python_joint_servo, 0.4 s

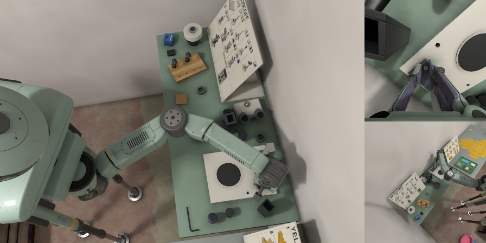R joints -48 98 92 73 85 94 87, 821 143 49, -4 9 -100, -93 36 7, 16. Torso joints 599. Base. Camera 708 -187 1295, -18 39 -90, 97 21 -10
arm.servo_j([-0.843, 1.713, 1.609, 1.283, 1.488, 1.645, 1.510])
arm.gripper.move(0.016)
torso.move(0.599)
base.move(0.000, 0.000, 0.000)

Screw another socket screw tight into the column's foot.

arm.servo_j([-0.843, 1.713, 1.609, 1.283, 1.488, 1.645, 1.509])
arm.gripper.move(0.006)
